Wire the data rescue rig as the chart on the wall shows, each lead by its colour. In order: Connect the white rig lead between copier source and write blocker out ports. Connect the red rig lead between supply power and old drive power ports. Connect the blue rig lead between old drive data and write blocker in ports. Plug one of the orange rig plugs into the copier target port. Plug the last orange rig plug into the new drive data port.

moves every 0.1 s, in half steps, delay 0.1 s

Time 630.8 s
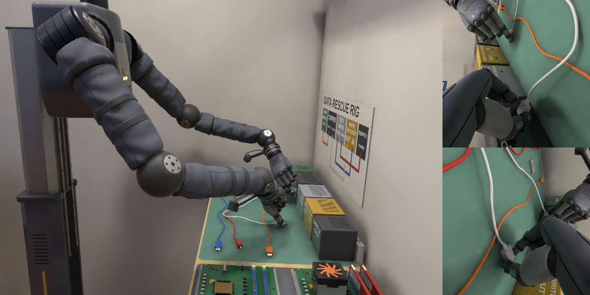C513 R552618492557582507488500599003t522535623i515561627m506545562r490544556l478542551e475557413 L568611542557581490517500598003t523466623i516440626m506455562r490457556l478458551e473550576

Rt499497500i500502500
Rt500496500i500502499
Rt501495500i500503499
Rt498487501i500510498m500499505r500498504l500498504
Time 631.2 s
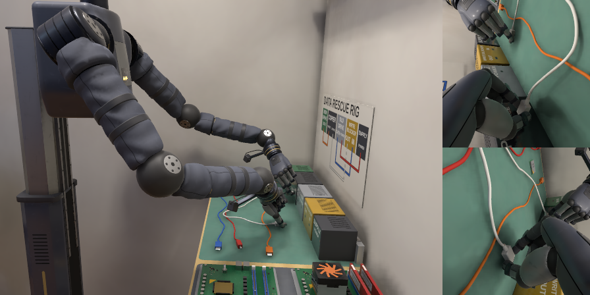C513 R552618492557582507488500599007t521533623i515564627m506545562r490544556l478542551e475557413 L568611542557581489517501598003t523466623i516440626m506455562r490457556l478458551e473550576

Rt496485501i500507499m500499504l500499503
Rt495485501i500503499m500499508r500498507l501498506
Rt495489501i500499500m500499507r500499504l501500503
Ri500498500m500500506r500500504l500500503
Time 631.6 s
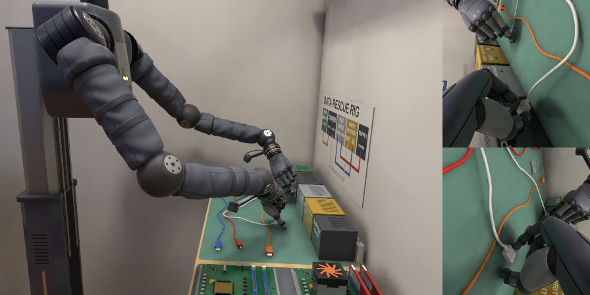C513 R552618492557582507488500599021t517522624i515572625m506544566r490542559l478540554e475557413 L568611542557581489517501598003t523465623i516440626m506455562r490457556l478458551e473550576

Rt499503500m500500502r500500502l500500502
Rt501509500m500500502r500500502
Rr500500502
Rl501500501
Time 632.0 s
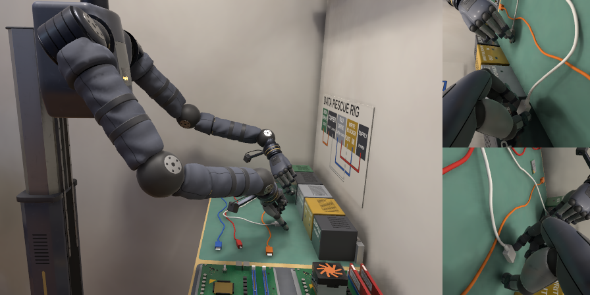C513 R552619492557582507488500599023t514518624i515570625m506543573r490541564l478540558e475557413 L568611542557581489517501598003t523465623i516440626m506455562r490457556l478458551e473550576

Rr500499501
R500502500500502500500t500501500
R490502504500516500500l500499501
R482502504500526500500
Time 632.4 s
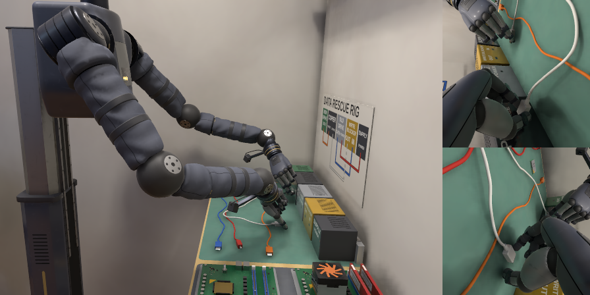C513 R552619492557582507488500599018t515523624i515570625m506543574r490540566l479540559e474558413 L568611542557581489517501598003t523466623i516440626m506455562r490457556l478458551e473550576

R486500503500520500500
hold
hold
hold
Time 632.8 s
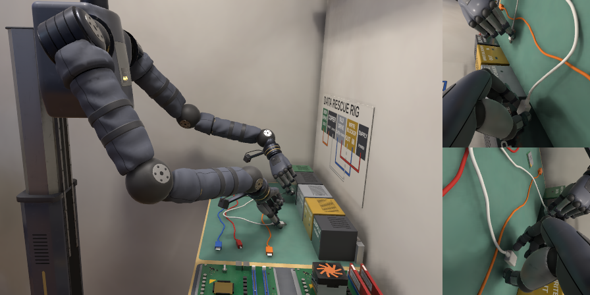C513 R549618492558582499501500600018t515524624i515570625m506543574r490540566l478539560e469562414 L568611542557581489517501598003t523465623i516440626m506455562r490457556l478458551e473550576

R500506500500488500500
R499508501500478500500
R501506499499484501500
hold
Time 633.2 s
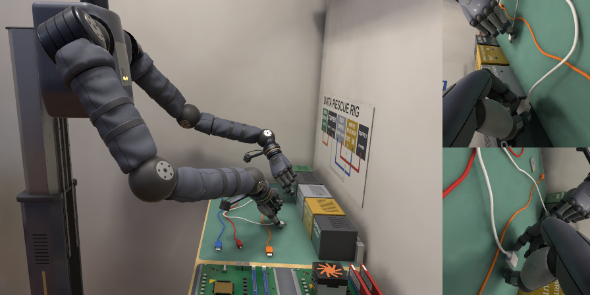C513 R549619493558582504493500600018t514524624i515570625m506543574r490540566l478539560e471559412 L568611542557581489517501598003t523466623i516440626m506455562r490457556l478458551e473550576

Rt501500500
hold
Rt501504500i500497500
Rt501505500i500496500
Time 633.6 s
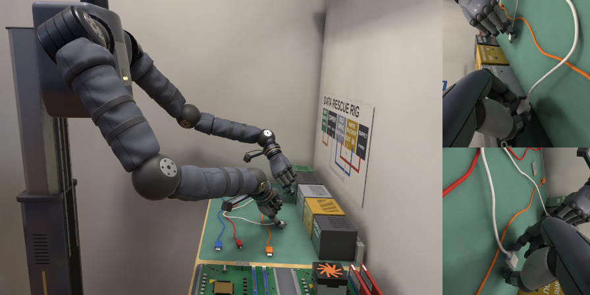C513 R549619493557582505491500600018t514524624i515570625m506543574r490540566l478539560e472559412 L568611542557581489517501598003t523465623i516440626m506455562r490457556l478458551e473550576

Rt501505500
Rt501505500i501495500
Rt501505500i501495500
Rt501505500i501495500
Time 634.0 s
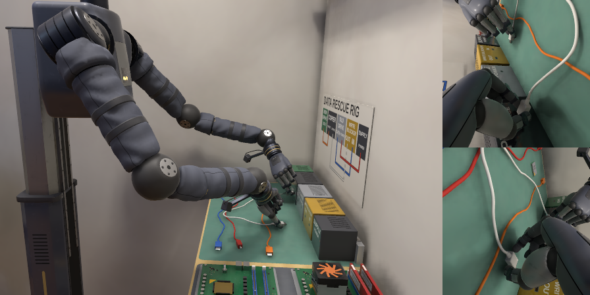C513 R549619493557582505491500600011t514529625i515567626m506543574r490540566l478539560e472559412 L568611542557581489517501598003t523465623i516440626m506455562r490457556l478458551e473550576

Rt500505500i500494500
Rt500505500i500494500
Rt500505500i500493500
Rt501506498i501492498
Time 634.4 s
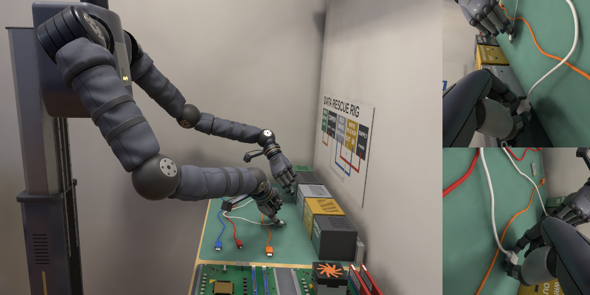C513 R549619493557582505491500600005t515533625i515564626m506543574r490540566l478539560e472559412 L568611542557581489517501598003t523465623i516440626m506455562r490457556l478458551e473550576

Rt502518493i503481492m500500498r500501498l501501498
Rt504528487i506471486m500500497r500500497
R503504497t504530486i506469485m500500497r500500497l501500497
R503494497m500500497r500500497l501500497
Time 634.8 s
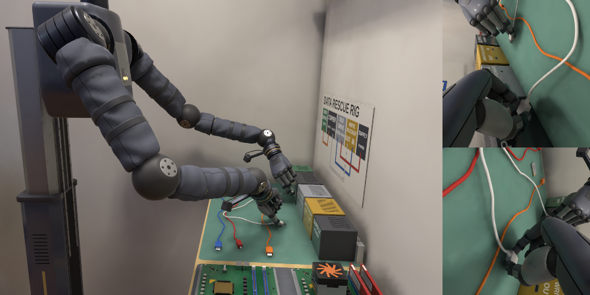C513 R549619493557582505491500600002t515535624i515562625m507543572r490540564l479540558e472559412 L568611542557581489517501598003t523465623i516440626m506455562r490457556l478458551e473550576

R507482499500504500500m500500497r500500497
R520470500500512500500t502522491i504476490m500500497r500500497l500500498
R530468499500516500500t501513496i502484495m500500497r500500497l500500498
R542476500500516500500i502485495m500500497l500500498
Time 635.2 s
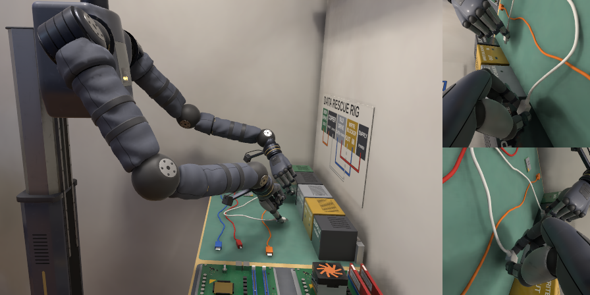C513 R551614492557582502496500600003t515535624i516562626m507543568r490540560l479539555e472559412 L568611542557581489517501598003t523465623i516440626m506455562r490457556l478458551e473550576

R548488500500516500500m500500497r500501497l500501498
R541496499m500500497l500501498
R530500499
R518500499m500501498r500501499l500501499
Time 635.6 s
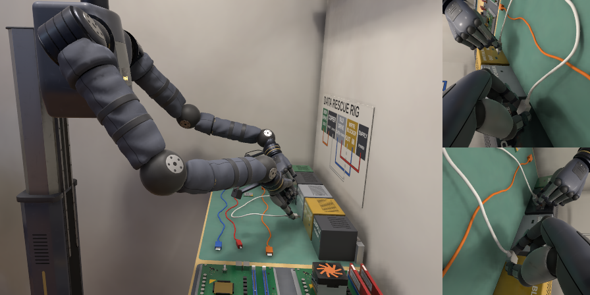C513 R559611492557582497505500600004t515534624i515562626m507544565r490541557l479540552e475558416 L568611542557581489517501598003t523465623i516440626m506455562r490457556l478458551e473550576

hold
Lt497473489i506533483
Rm500501499r499501499l500501499
hold
R507502499503502497500
R511504497503502494500
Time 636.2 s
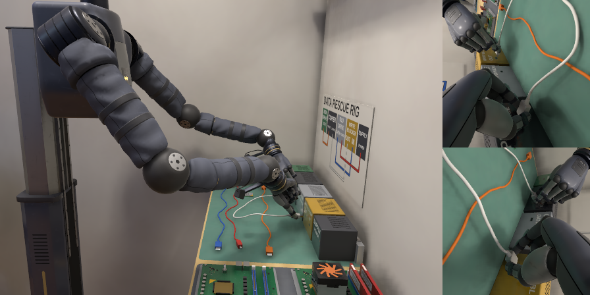C513 R561611492558582497505500600005t515534624i515562626m507545563r490542556l478542551e477557417 L568611542557581489517501598003t522466623i516440626m506455562r490457556l478458551e473550576

R511504497
R510502499
R511502500501496501500
R513502499500492500500
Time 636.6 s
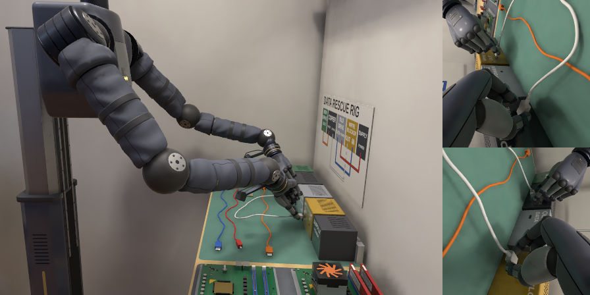C513 R562611491560580498506499600005t515534624i515562626m507545563r490542556l478542551e477557417 L568611542557581490517500598003t522466623i516440626m506455562r490457556l478458551e473550576

R513502496500490500500t502516495i503484495r500501500
R514502494500488500500t501519493i503481493
R516502496t501522491i504478491
Rt500524490i504475489
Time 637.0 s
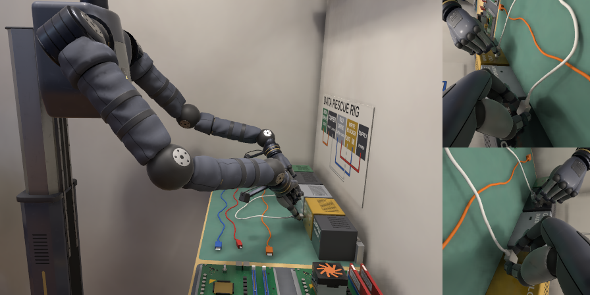C513 R563611491559581502498499600004t517534624i516562626m507545563r490543556l478542551e480554416 L568611542557581490517500598003t522466624i516441626m506455562r490457556l478458551e473550576

Rt500526489i505472488
Rt500529487i503470486
R508502500
hold
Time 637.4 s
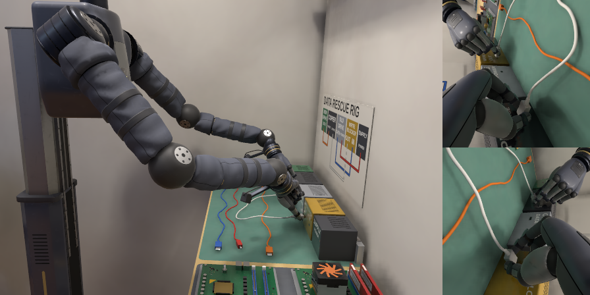C513 R564611491559581503497499600003t517535624i516561625m507545563r490543556l478542551e480554416 L568611542557581490517500598003t522466624i516441626m506455562r490457556l478458551e473550576

hold
R514502497
R518502499500498500500
R523502497500494500500
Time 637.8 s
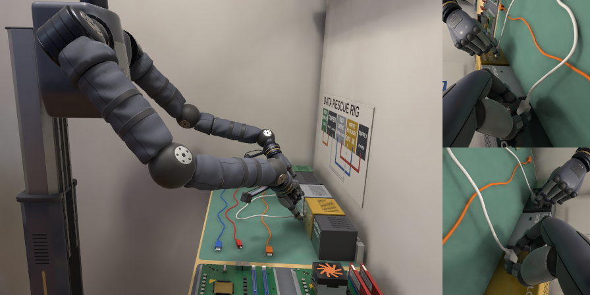C513 R564611491559581503497499600003t517535624i516561625m507545562r490543556l478542551e480554416 L568611542557581490517500598003t522466624i516440626m506455562r490457556l478458551e473550576

R525500495500492497500
R527500493500494497500
R528500495500494497500t500528487
R527502493
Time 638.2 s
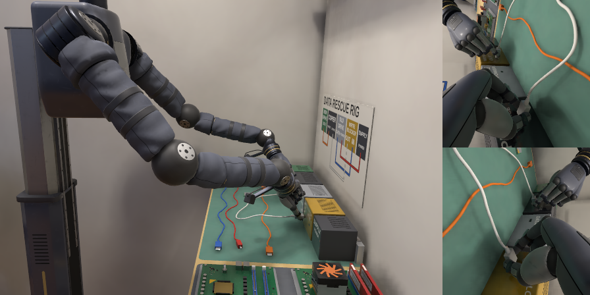C513 R565611491559581506491498600003t520536624i516562626m507545562r490543556l478542551e482552417 L568611542557581490517500598003t522466624i516441626m506455562r490457556l478458551e473550575

R524502493501502499500 L511504500
R516504496499508499500
R510502499499514499500e499498493
R510502499
